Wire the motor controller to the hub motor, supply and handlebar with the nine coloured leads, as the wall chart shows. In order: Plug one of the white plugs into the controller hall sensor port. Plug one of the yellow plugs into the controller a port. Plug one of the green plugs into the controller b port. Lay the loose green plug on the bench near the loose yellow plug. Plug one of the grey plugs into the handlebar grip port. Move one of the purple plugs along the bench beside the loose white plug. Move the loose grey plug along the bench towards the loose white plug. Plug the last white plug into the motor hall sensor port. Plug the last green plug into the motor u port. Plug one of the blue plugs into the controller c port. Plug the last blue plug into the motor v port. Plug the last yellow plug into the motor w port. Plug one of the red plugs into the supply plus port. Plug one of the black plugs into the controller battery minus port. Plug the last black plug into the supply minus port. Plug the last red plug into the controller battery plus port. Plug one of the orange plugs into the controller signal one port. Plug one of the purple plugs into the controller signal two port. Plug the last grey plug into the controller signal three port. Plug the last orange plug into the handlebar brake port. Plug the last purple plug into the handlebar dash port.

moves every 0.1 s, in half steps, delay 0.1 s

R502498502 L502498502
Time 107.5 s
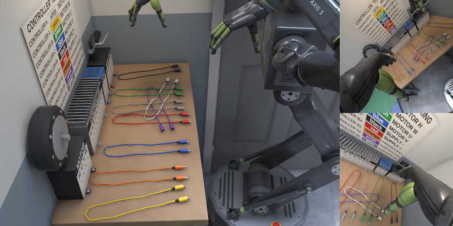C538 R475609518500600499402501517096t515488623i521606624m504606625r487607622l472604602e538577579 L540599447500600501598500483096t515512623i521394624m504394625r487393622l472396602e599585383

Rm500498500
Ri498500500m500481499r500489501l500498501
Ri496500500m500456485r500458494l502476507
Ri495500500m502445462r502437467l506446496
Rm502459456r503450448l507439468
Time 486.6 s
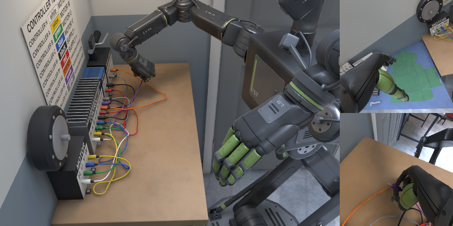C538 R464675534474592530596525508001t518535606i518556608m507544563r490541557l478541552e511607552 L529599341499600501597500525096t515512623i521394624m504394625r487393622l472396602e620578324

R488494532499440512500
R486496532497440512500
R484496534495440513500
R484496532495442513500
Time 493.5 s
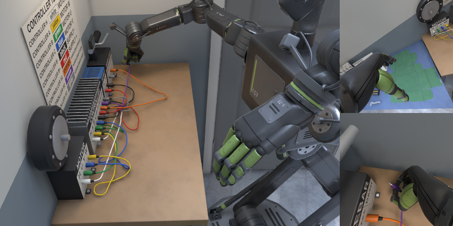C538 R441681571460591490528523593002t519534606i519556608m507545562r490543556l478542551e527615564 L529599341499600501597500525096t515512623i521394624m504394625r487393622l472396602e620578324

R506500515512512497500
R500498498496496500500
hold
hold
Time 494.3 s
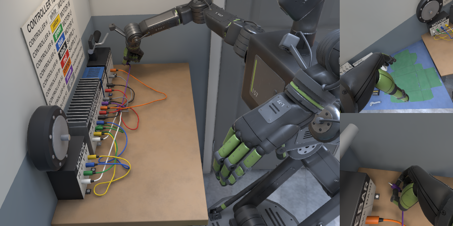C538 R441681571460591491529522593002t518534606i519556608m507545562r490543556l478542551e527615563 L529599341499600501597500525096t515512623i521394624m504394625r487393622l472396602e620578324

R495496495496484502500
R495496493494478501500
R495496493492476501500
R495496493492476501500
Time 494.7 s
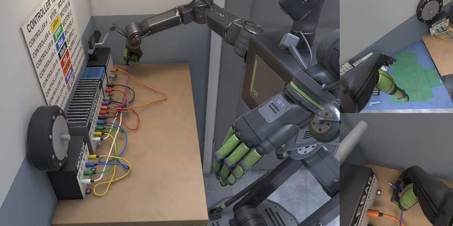C538 R440681569461590482515526595002t518534606i519556608m507545562r490543556l478542551e529616565 L529599342499600501597500525096t515512623i521394624m504394625r487393622l472396602e620578324

R495496491492476501500
R495494491494478501500
R495496491494480501500
R497496492
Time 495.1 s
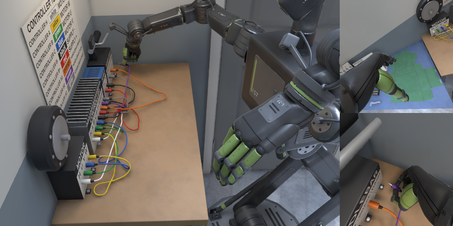C538 R439680567465589471500531595002t518534606i519556608m507545562r490543556l478542551e531616565 L529598342499600501597500525096t515512623i521394624m504394625r487393622l472396602e620578324

hold
R500498500500498500500
hold
hold
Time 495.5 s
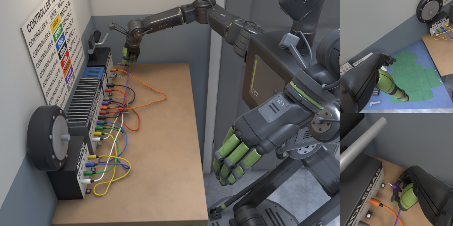C538 R439680566465589470498531595002t518534606i519556608m507545562r490543556l478542551e531616565 L529599342499600501597500525096t515512623i521394624m504394625r487393622l472396602e620578324

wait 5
R510496501495492493500
R520496500492484485500
R524496501490480483500
R522498501490480483500
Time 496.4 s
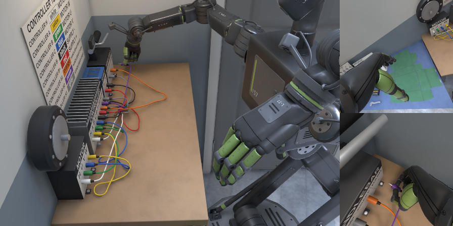C538 R442680566474590465494535594002t518534606i519556608m507545562r490543556l478542551e532617566 L529599342499600501597500525096t515512623i521394624m504394625r487393622l472396602e620578324

R516498502
R506498501498496496500
hold
hold
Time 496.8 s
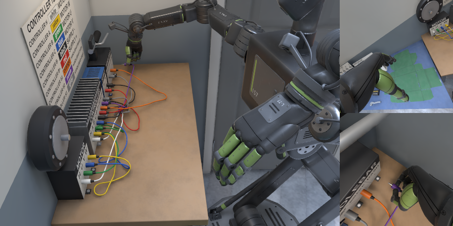C538 R444680566482590460490539591002t518534606i519556608m507545562r490543556l478542551e532617566 L529599342499600501597500525096t515512623i521394624m504394625r487393622l472396602e620578324

hold
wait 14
R498498502
R494498501500498500500
R490498501
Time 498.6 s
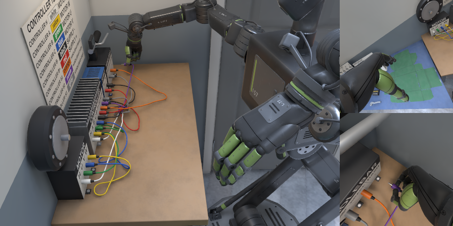C538 R444680566482590459489539591002t518534606i519556608m507545562r490543556l478542551e531616566 L529598342499600501597500525096t515512623i521394624m504394625r487393622l472396602e620578324

R490498501502498500500
R490498501
R488498501500498500500
R488498501
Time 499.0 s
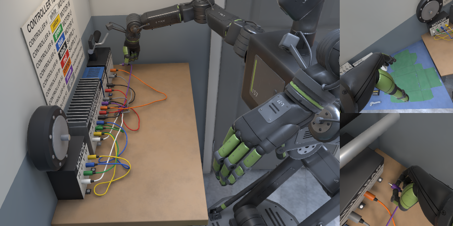C538 R441680566483590460488539591002t518534606i519556608m507545562r490543556l478542551e529616564 L529599342499600501597500525096t515512623i521394624m504394625r487393622l472396602e620578324

R488496501
R490496501
R490498501
R490498501
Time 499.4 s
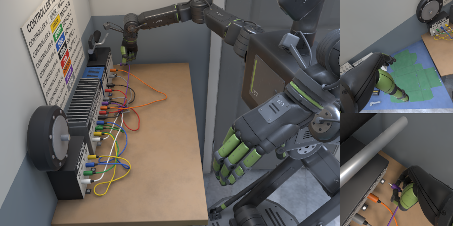C538 R439680566483590460488539591002t518534606i519556608m507545562r490543556l478542551e526615563 L529599342499600501597500525096t515512623i521394624m504394625r487393622l472396602e620578324

R490498499
R490498501
R488498501
R488496501
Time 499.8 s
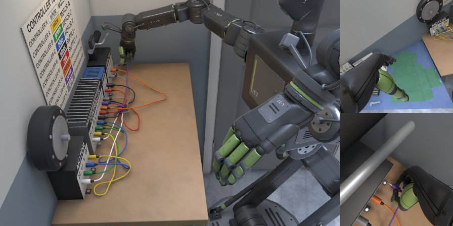C538 R436680566483590460488539591002t518534606i519556608m507545562r490543556l478542551e524614562 L529599342499600501597500525096t515512623i521394624m504394625r487393622l472396602e620578324

R488496501
R490498501
R490498501
R492498501
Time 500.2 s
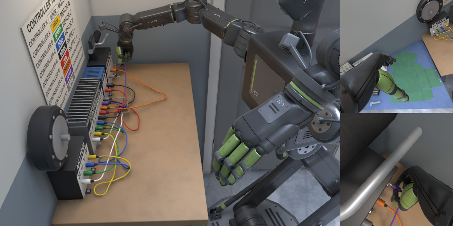C538 R434680566483590460488539591002t518534606i519556608m507545562r490543556l478542551e521614560 L529599342499600501597500525096t515512623i521394624m504394625r487393622l472396602e620578324

R494498501
R496496502
R496496500500500498500
R498498500500502498500
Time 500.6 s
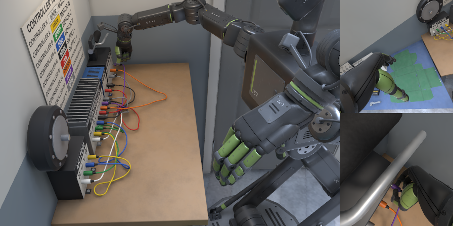C538 R433680566483590460489539591002t518534606i519556608m507545562r490543556l478542551e520614559 L529599342499600501597500525096t515512623i521394624m504394625r487393622l472396602e620578324

R498498500
R498498502500502500500
R496498502
R496498502500502498500
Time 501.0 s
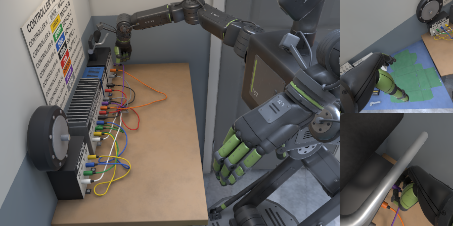C538 R432680566483590460490539592002t517534606i519556608m507545562r490543556l478542551e519614559 L529599341499600501597501525096t515512623i521394624m504394625r487393622l472396602e620578324

R496498500
R494498501
hold
R494498503
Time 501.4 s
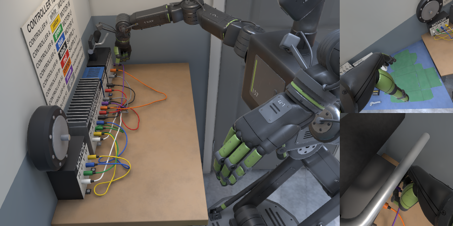C538 R432680566484590460492539592002t517534606i519556608m507545562r490543556l478542551e518614558 L529599341499600501597501525096t515512623i521394624m504394625r487393622l472396602e620578324

Re498494496
hold
hold
hold
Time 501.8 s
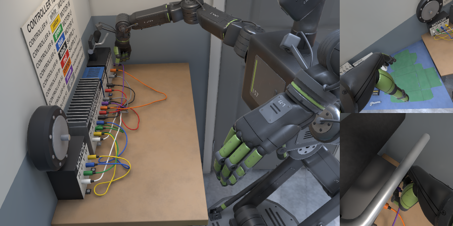C538 R432680566483590460492539592002t517534606i519556608m507545562r490543556l478542551e518613558 L529599341499600501597501525096t515512623i521394624m504394625r487393622l472396602e620578324

hold
hold
hold
R500498500
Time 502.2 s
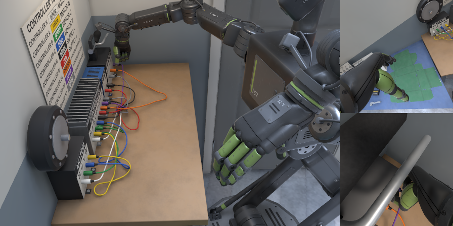C538 R431680566483590460491539592002t517534606i519556608m507545562r490543556l478542551e517613558 L529599341499600501597500525096t515512623i521394624m504394625r487393622l472396602e620578324

hold
hold
R496498500
R492498501
